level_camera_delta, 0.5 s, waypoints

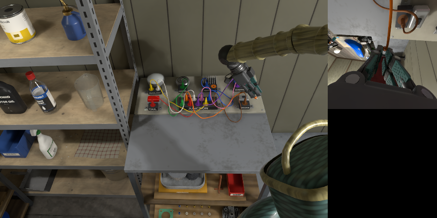R 348 871 877, 57 79 -22, 37 0 93, 11. Base. Camera 1845, -6 73 68, 100 9 0

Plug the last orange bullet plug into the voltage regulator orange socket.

R464488572536554553489 B500500500
